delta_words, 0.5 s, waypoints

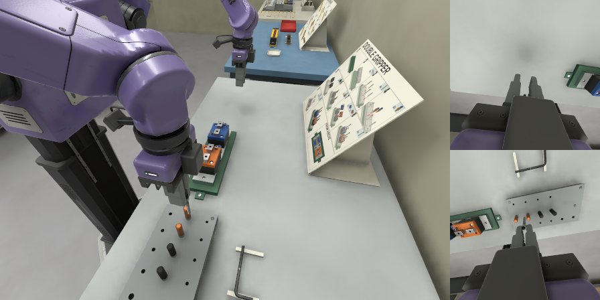R -81 304 215, 0 100 -1, -24 -1 -97, 8. L 57 349 762, 0 100 0, -27 0 -96, 21. Base. Camera 471, 0 68 73, 100 0 0

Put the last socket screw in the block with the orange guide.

R right 1 down 13 away 175 tipaway 0 close 8 L right 0 B500500500
